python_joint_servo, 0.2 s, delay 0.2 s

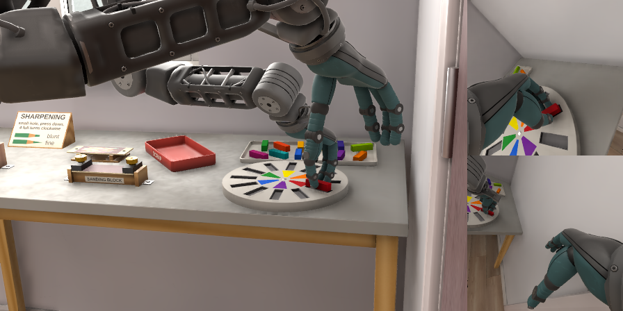R joints -48 31 32 144 49 -65 -9, 300 -353 217, 0 0 -100, 96 29 0, 96, tips 15 -12 123, 21 106 124, 4 106 125, -13 107 122. L joints 8 1 -54 89 -29 -89 83, 411 -14 37, -1 1 -100, -86 -50 0, 11, tips 15 -33 124, 24 -59 126, 6 -59 126, -10 -41 59. Torso joints 531. Base. Camera -27 -1016 428, 25 92 -30, 96 -27 -4
right.servo_j([-0.832, 0.534, 0.551, 2.511, 0.856, -1.139, -0.154])
right.gripper.move(0.096)
right.move_thumb(0.015, -0.012, 0.123)
right.move_index(0.021, 0.106, 0.124)
right.move_middle(0.004, 0.106, 0.125)
right.move_ring(-0.013, 0.107, 0.122)
left.servo_j([0.145, 0.016, -0.944, 1.548, -0.515, -1.558, 1.456])
left.gripper.move(0.011)
left.move_thumb(0.015, -0.033, 0.124)
left.move_index(0.024, -0.059, 0.126)
left.move_middle(0.006, -0.059, 0.126)
left.move_ring(-0.010, -0.041, 0.059)
torso.move(0.531)
base.move(0.000, 0.000, 0.000)

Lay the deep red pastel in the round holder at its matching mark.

left.servo_j([0.145, 0.016, -0.944, 1.538, -0.516, -1.549, 1.461])
left.gripper.move(0.000)
left.move_thumb(0.016, -0.040, 0.122)
left.move_index(0.023, -0.055, 0.125)
left.move_middle(0.007, -0.056, 0.124)
left.move_ring(-0.010, -0.041, 0.060)
